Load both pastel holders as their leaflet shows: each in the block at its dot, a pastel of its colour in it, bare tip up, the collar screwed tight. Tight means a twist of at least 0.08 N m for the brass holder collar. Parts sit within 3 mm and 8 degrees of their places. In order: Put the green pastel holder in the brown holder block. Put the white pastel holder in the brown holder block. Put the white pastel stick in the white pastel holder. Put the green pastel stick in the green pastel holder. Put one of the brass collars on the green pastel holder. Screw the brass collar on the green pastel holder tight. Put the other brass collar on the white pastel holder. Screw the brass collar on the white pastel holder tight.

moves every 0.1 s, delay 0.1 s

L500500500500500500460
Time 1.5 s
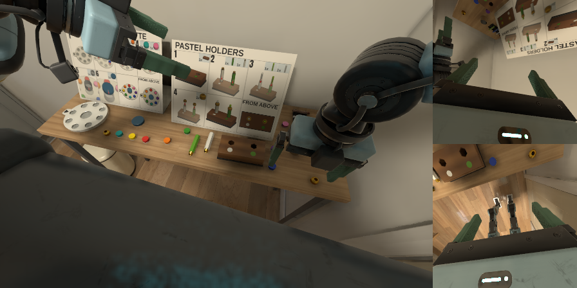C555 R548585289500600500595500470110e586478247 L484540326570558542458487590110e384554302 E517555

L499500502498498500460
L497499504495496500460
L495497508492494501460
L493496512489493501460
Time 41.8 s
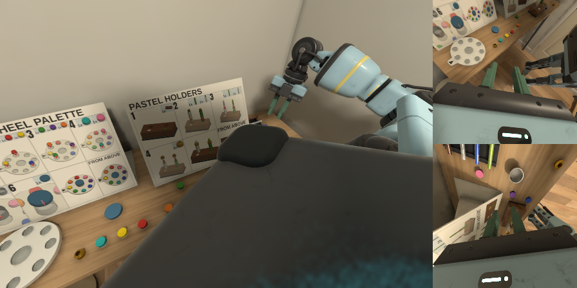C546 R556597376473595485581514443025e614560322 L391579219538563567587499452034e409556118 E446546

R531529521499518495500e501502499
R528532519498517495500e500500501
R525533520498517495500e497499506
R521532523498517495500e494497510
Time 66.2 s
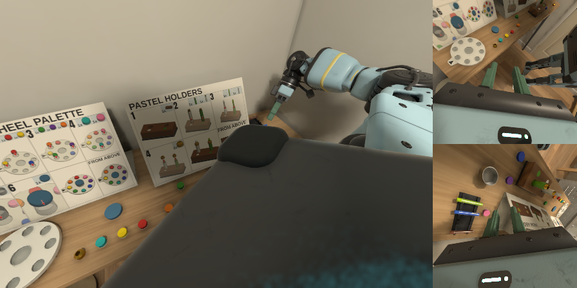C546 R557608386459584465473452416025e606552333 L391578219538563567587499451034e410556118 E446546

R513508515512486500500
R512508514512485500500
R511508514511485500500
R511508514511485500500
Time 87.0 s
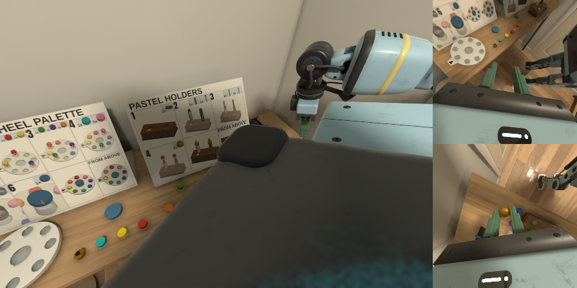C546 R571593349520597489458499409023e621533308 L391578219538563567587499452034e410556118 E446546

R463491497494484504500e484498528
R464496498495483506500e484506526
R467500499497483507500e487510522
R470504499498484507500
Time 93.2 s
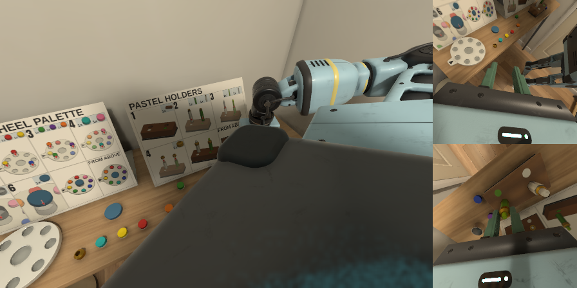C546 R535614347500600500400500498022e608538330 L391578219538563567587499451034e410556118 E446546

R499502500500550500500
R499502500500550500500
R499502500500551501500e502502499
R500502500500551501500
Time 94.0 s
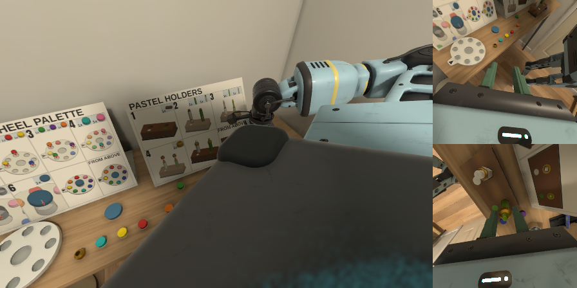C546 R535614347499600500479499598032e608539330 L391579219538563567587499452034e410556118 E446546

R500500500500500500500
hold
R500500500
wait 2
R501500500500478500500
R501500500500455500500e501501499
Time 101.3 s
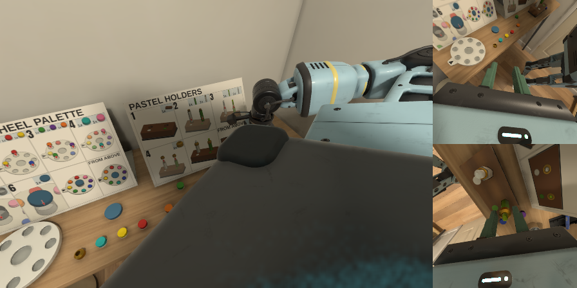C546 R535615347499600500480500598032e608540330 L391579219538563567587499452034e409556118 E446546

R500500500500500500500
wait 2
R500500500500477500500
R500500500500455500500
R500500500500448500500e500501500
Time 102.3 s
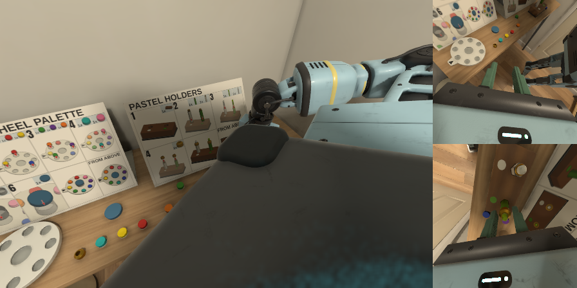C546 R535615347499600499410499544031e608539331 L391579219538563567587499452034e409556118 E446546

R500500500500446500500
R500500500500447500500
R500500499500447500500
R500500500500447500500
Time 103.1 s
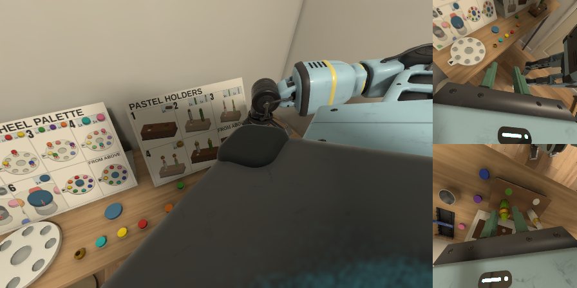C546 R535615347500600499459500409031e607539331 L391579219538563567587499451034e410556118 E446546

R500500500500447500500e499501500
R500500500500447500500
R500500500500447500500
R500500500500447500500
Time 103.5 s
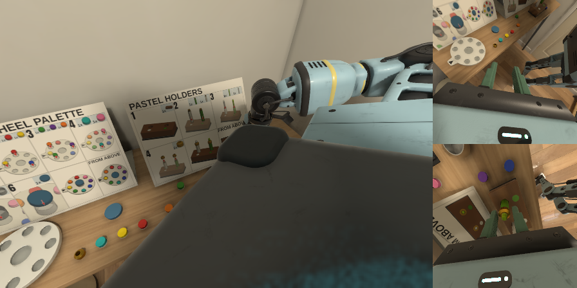C546 R535614347501600500537500407031e607539331 L391579219538563567587499451034e410556118 E446546

R500500501500447500500e501501499
R500500501500447499500
R500500500500446499500
R500500500500446500500
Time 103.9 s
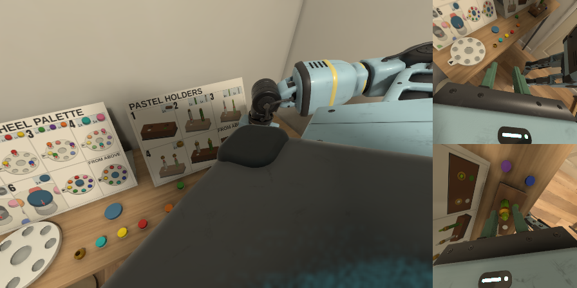C546 R535614347501600501593500462031e607538331 L391578219538563567587499451034e410556118 E446546

R500500500500447500500e500500499
R500500500500448499500
R500500500500447500500
R500500500499447500500e501500499
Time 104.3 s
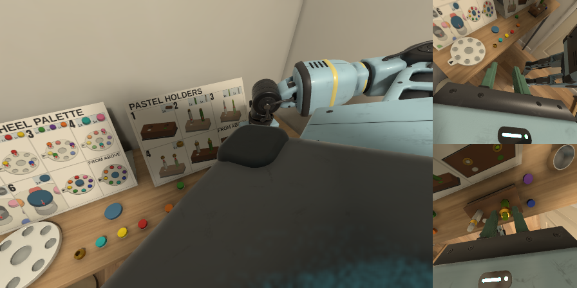C546 R535615347500600501591499541031e607538331 L391578219538563567587499451034e410556118 E446546

R500500500500451499500
R500500500500469500500
hold
hold
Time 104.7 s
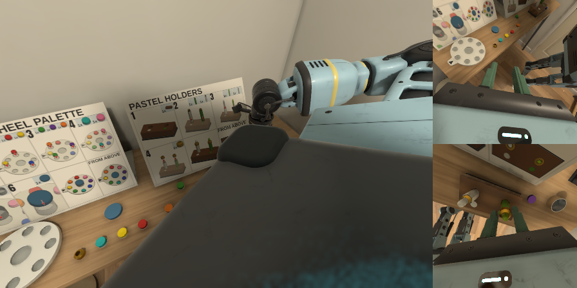C546 R535615347499600501547500588031e607537331 L391579219538563567587499452034e410556118 E446546

R500500500500500500469
hold
hold
hold
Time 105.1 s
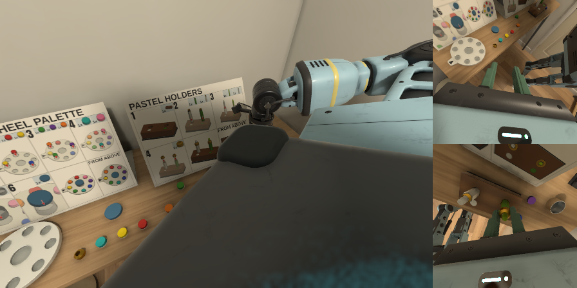C546 R535614347499600501545500589023e607537330 L391579219538563567587499451034e410556118 E446546

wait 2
R500500500500522500500
R500500500500545500500
R500500500500553500500e500503501
R500500500500553500500
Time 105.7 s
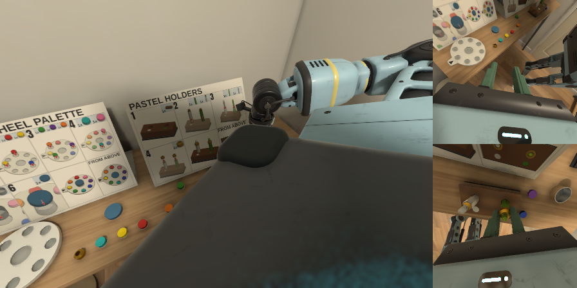C546 R535614347499600501572500570023e607537331 L391578219538563567587499451034e410556118 E446546

R500500500500553500500
R500500500500553500500
R500500500500553500500e501503500
R500500499500553500500
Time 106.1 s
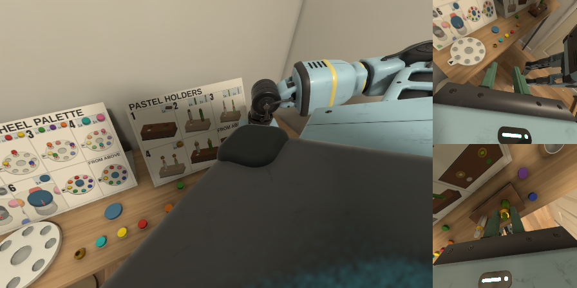C546 R535615347500600501600500497023e607538331 L391579219538563567587499452034e410556118 E446546

R500500499500554500500
R500500499500554500500
R500501499500553500500e500503501
R500501499500553501500
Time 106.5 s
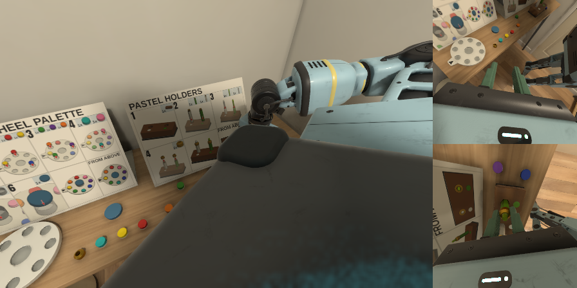C546 R535615347501600501567500426023e607538331 L391578219538563567587499451034e410556118 E446546

R500500499499553501500
R500500500499553501500
R500500499499553500500e500502500
R500500499500553500500
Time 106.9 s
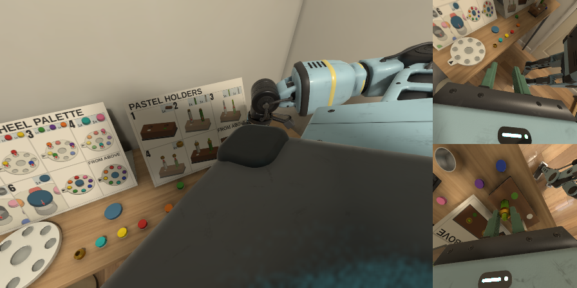C546 R535615347501600500493500400023e607539331 L391579219538563567587499452034e410556118 E446546

R500500499500553500500
R500500499500553500500
R499500499500554500500e501503500
R499500500500554501500
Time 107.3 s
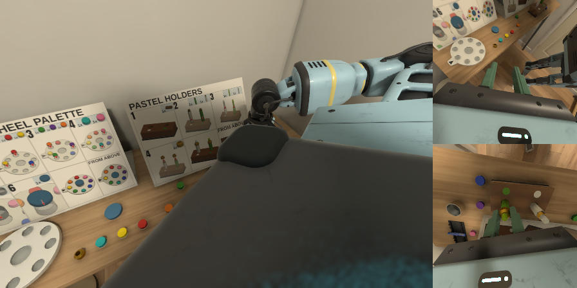C546 R535615347501600499423500436023e607538331 L391579219538563567587499451034e410556118 E446546

R500500500500553501500
R500500500500553501500
R499500500500553500500e500502500
R499500500500553500500
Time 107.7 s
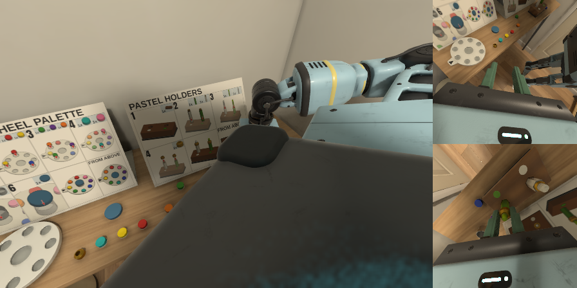C546 R535615347500600499401500511023e607539331 L391579219538563567587499452034e410556118 E446546

R500500500500553501500
R500500500500553501500
R500500500500553500500e502503499
R500500500500549500510
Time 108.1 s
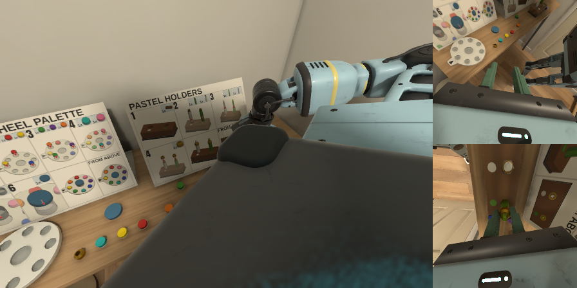C546 R535615347499600500439500579023e608539330 L391579219538563567587499451034e410556118 E446546

R500500500500531500508
hold
hold
hold
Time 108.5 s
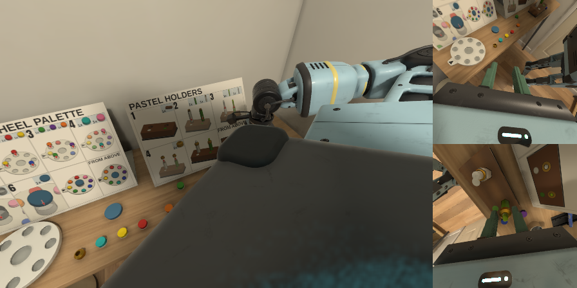C546 R535615347499600500482500598031e608540330 L391579219538563567587499451034e410556118 E446546

hold
R500500500500479500500
R500500500500457500500
R500500500500449500500e500501500
R500500500500449500500
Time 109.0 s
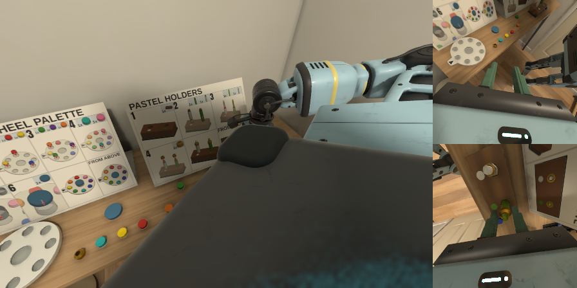C546 R535615347499600500453500588031e608539330 L391579219538563567587499452034e410556118 E446546

R500500500500449500500
R500500500500449500500
R500500500500449500500e499502501
R500500500500448500500
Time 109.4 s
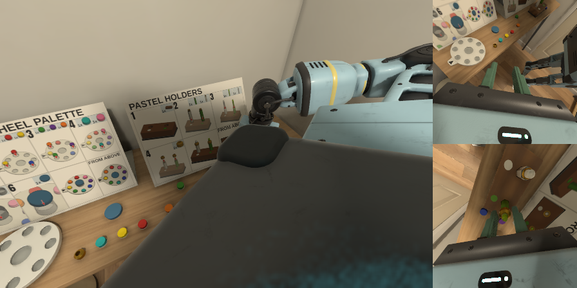C546 R535615347499600499405500530031e608539331 L391579219538563567587499451034e410556118 E446546

R500500500500449500500
R500501500500449500500
R500500500500449500500e498501501
R500500500500449500500
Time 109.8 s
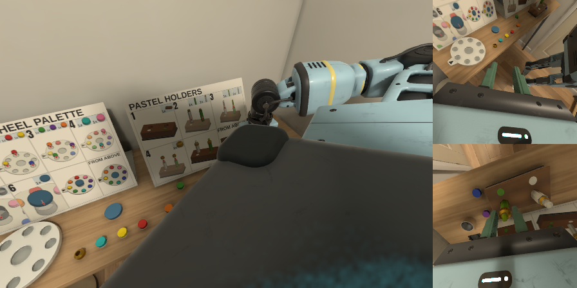C546 R535615347500600499411499454031e607539331 L391579219538563567587499452034e410556118 E446546

R500500500500448500500
R500500500500448500500
R500500500500449500500e500502500
R500500500500449500500
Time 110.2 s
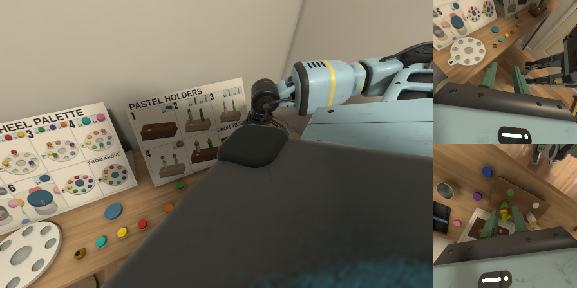C546 R535615347501600499469499405031e607538332 L391579219538563567587499451034e410556118 E446546

R500500500500449500500
R500500500500449500500
R500500500500449500500e501501499
R500500500500449500500
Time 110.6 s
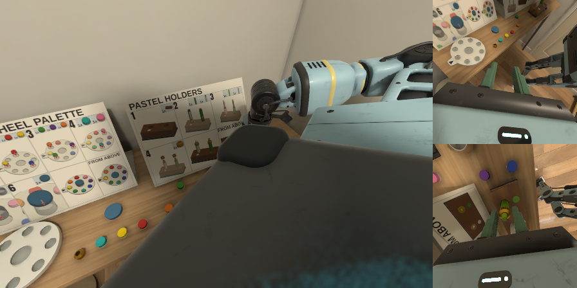C546 R535615347501600500544500410031e607538331 L391579219538563567587499451034e410556118 E446546

R500500500500449500500
R500500500500449499500
R500500500500449499500e501500500
R500500500500449500500
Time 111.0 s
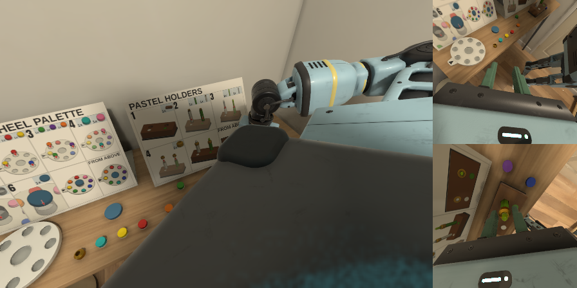C546 R535615347500600501591500458031e607538331 L391578219538563567587499451034e410556118 E446546

R500500501500448500500
R500500500500448499500
R500500500500449500500e500501499
R500500500499453500500
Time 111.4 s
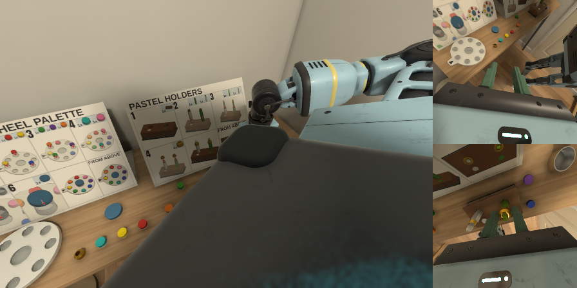C546 R535615347500600501590499543031e607537331 L391578219538563567587499452034e410556118 E446546

R500500500500470500500
R500500500
hold
R500500500500500500469
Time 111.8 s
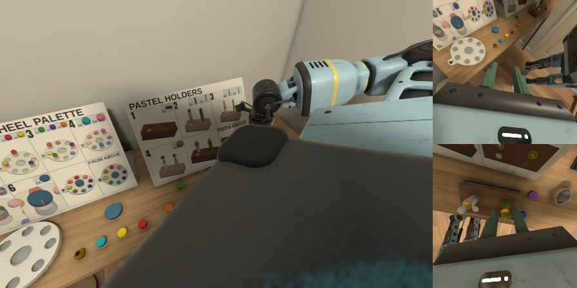C546 R535615347499600501562500578031e607537331 L391578219538563567587499451034e410556118 E446546

hold
hold
hold
hold
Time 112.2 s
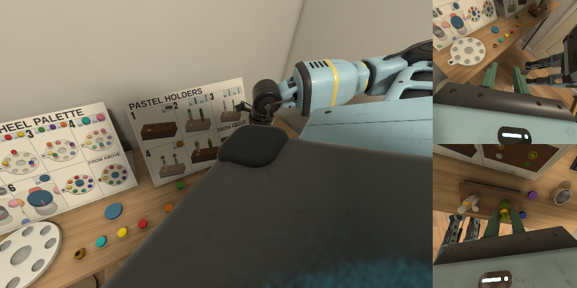C546 R535615347499600501562500578023e607537331 L391578219538563567587499451034e410556118 E446546

hold
R500500500500523500500
R500500500500545500500
R500500500500552500500e500504501
R500500500500553500500
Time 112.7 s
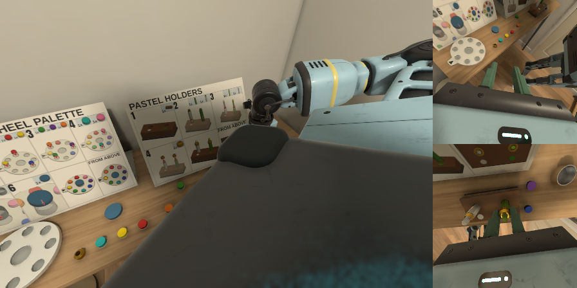C546 R535615347500600501589500545023e607537331 L391578219538563567587499452034e410556118 E446546

R501500500500554500500
R501500500500553500500
R500500500500553500500
R500500499499554500500e500504501
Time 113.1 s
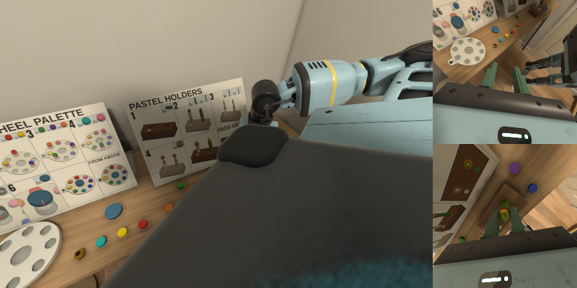C546 R535615347501600501594500467023e607538331 L391579219538563567587499452034e410556118 E446546

R500500499500554500500
R500500499500553500500
R500500499500553500500
R500500499500553501500e500502499
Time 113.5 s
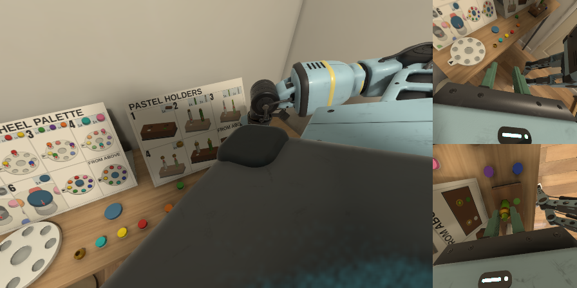C546 R535615347501600501541500409023e607539332 L391579219538563567587499452034e410556118 E446546

R500500499500553501500
R500500499499554501500
R500500499499553500500
R500500499499553500500e500503500
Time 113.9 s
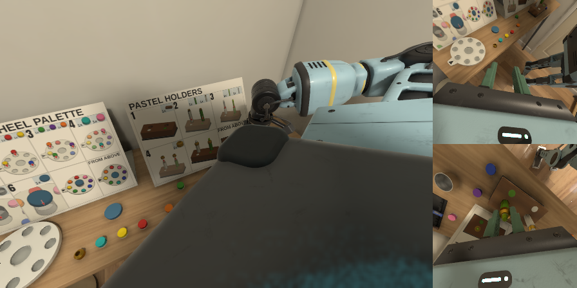C546 R535615347501600500463500407023e607539331 L391578219538563567587499451034e410556118 E446546

R500500499500554500500
R500500499500553500500
R499500499500553500500
R499500500500554501500e501502499
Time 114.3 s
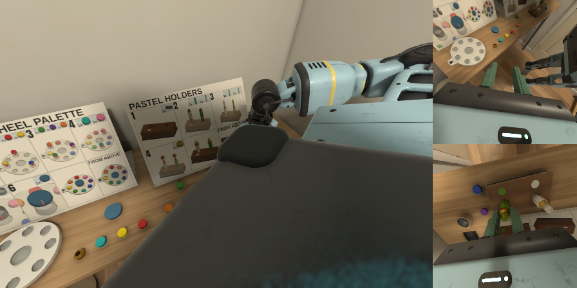C546 R535615347500600499407500462023e607539331 L391579219538563567587499452034e410556118 E446546

R500500500500553501500
R500500500500552501500
R499500500500545500500
R499500500500537500500
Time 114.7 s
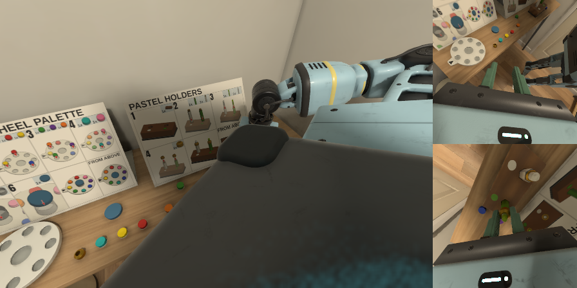C546 R535615347499600499408500539023e607539331 L391579219538563567587499452034e410556118 E446546

R500500500500534500500e501503499
R500500500500531501500
R500500500500520501500
hold
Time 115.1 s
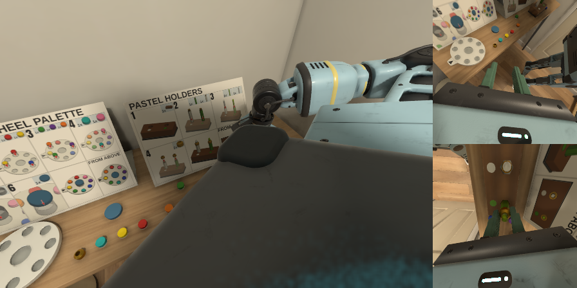C546 R535615347499600499433500574023e608539330 L391578219538563567587499451034e410556118 E446546

R500500500
hold
R500500500500501499500
R500500500500507499500
R500500500500513500500
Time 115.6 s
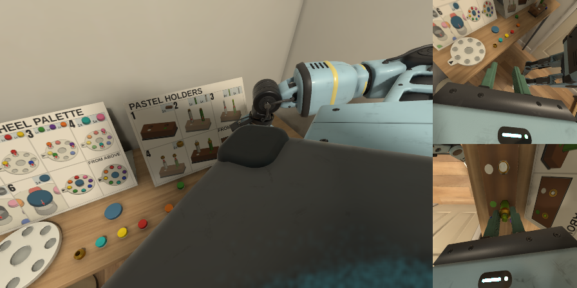C546 R535615347499600499438500578023e608539330 L391578219538563567587499451034e410556118 E446546

R500500500500510500500
R500500500500504500500
hold
hold
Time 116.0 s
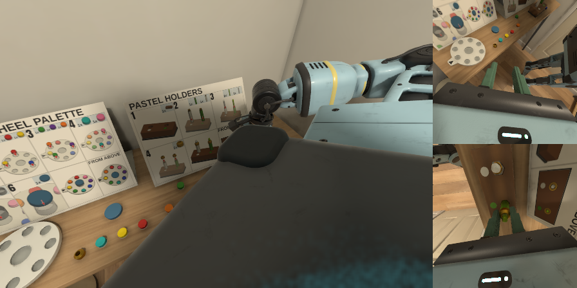C546 R535615347499600500448500585022e608539331 L391578219538563567587499451034e410556118 E446546

R500500500500494500500
R500500500500488500514
R500500500500491500500
hold
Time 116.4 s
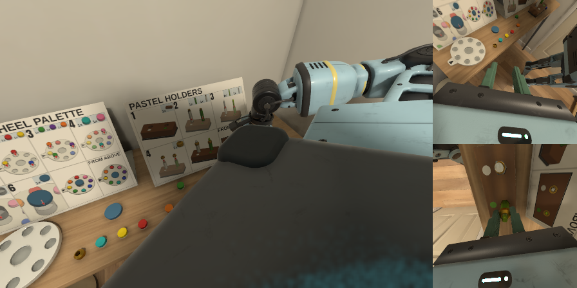C546 R535615347499600499441500580029e608539331 L391578219538563567587499451034e410556118 E446546

R500500500500499500500
hold
hold
R500489500
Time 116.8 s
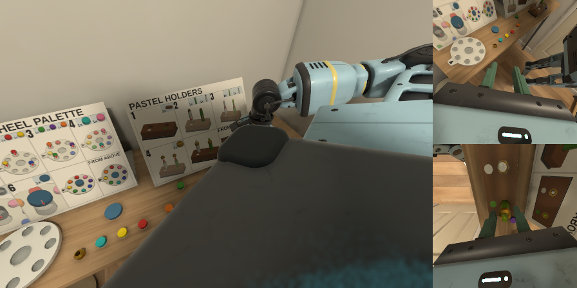C546 R535615347499600499438500578036e608539331 L391578219538563567587499451034e410556118 E446546

R499476499500499500500
R494468497499495500500
R487467493498490500500
R478472488496486499500
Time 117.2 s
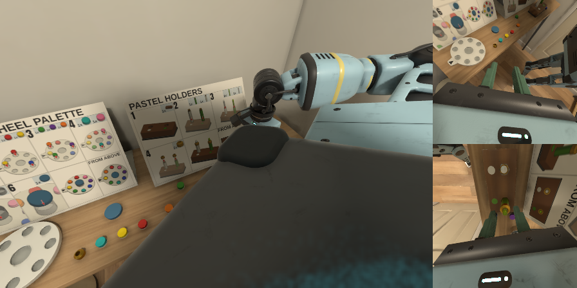C546 R534606346499600499435500576036e608538330 L391578219538563567587499451034e410556118 E446546

R471479484495484499500
R465483480495482500500
R463483478495482500500
R461484477496482500500
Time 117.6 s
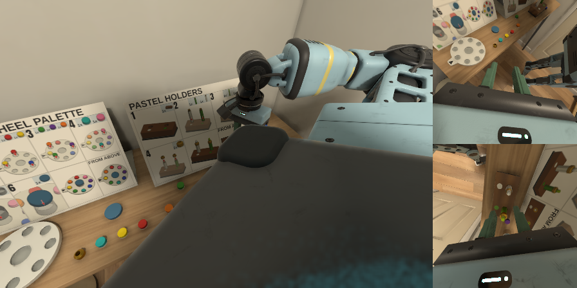C546 R524597341501600494421504562036e599543339 L391578219538563567587499451034e410556118 E446546

R459485476497482501500
R458486475498482501500e445511526
R458487475499482501500
R458487475500482502500
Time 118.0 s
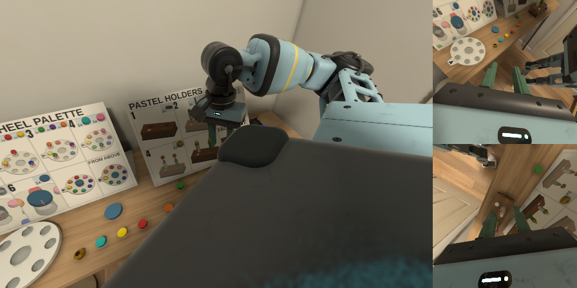C546 R507590331502599489407506537036e577550352 L391578219538563567587499451034e410556118 E446546

R458489474501482502500
R458490475502482502500
R458492475503482503500e441495502
R458494474503482503500e446486498
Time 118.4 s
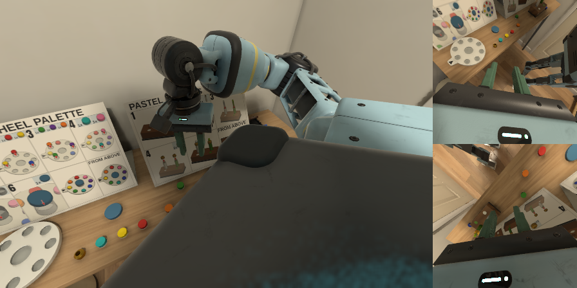C546 R486584319504600492400504507036e549553358 L391579219538563567587499451034e410556118 E446546

R458495474504482503500e447479493
R457498474504482502500e447482489
R456501474504482502500e448484485
R455504474504483502500e450487482
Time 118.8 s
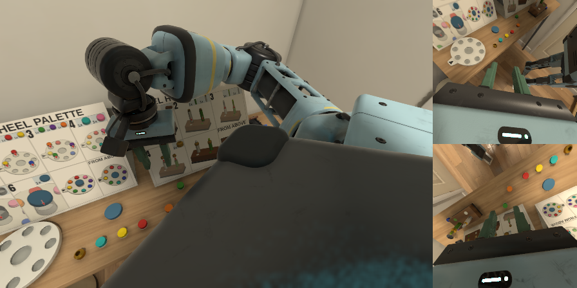C546 R467582307502600498402501479036e525545355 L391579219538563567587499451034e410556118 E446546

R455507474504484502500e451495478
R456513474503484502500e454502476
R456517476503485501500
R458522477502487501500
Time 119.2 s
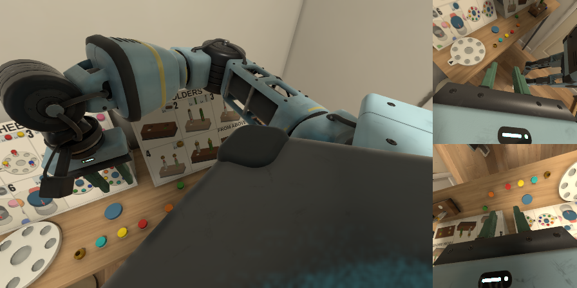C546 R448585296500600504410502455036e504542346 L391578219538563567587499451034e410556118 E446546

R459524478501488501500
R461530479500489500500
R464533481499490500500
R466537483498491500500
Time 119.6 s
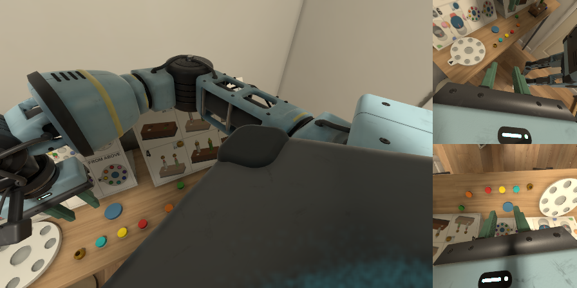C546 R430595286499600507420503439036e488547334 L391578219538563567587499451034e410556118 E446546

R468540485497492500500
R471543487497492500500
R475544489497493499500
R479541491497493500500
